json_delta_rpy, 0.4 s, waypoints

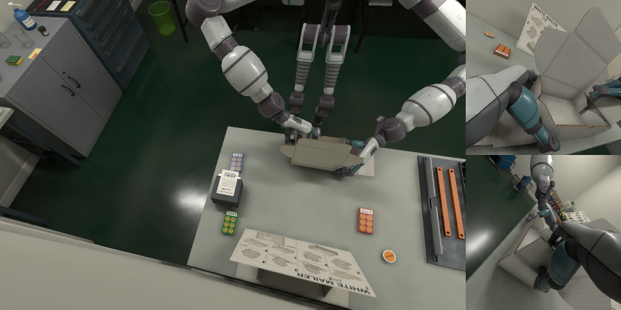R 685 -51 87, 30 14 -94, -1 99 14, 29, tips 23 24 134, 25 91 135, 9 55 86. L 684 122 30, 4 -90 -44, -100 -4 0, 119, tips 22 23 146, 31 -142 146, 6 -141 147. Base. Camera 1284 -102 1094, -43 -21 -88, -24 96 -12

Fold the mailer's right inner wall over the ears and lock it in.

{"right": {"position": {"x": -3.3, "y": -1.5, "z": 2.2}, "rotation": {"roll": 1.7, "pitch": 0.2, "yaw": 0.2}, "grip": 0.11, "thumb": {"thumb_x": 4.6, "thumb_y": 11.9, "thumb_z": -3.5}, "index": {"index_x": 0.6, "index_y": -0.6, "index_z": 0.1}, "middle": {"middle_x": 0.2, "middle_y": -1.6, "middle_z": 17.8}}, "left": {"position": {"x": -0.9, "y": -7.1, "z": -0.9}, "rotation": {"roll": 0.5, "pitch": 0.1, "yaw": -1.1}, "thumb": {"thumb_x": 4.2, "thumb_y": -7.1, "thumb_z": 2.8}, "index": {"index_x": 2.4, "index_y": 10.2, "index_z": 4.0}, "middle": {"middle_x": -0.1, "middle_y": 0.0, "middle_z": 0.0}}, "base": {"forward": -0.1, "left": 0.1, "turn_left": 0.0}}
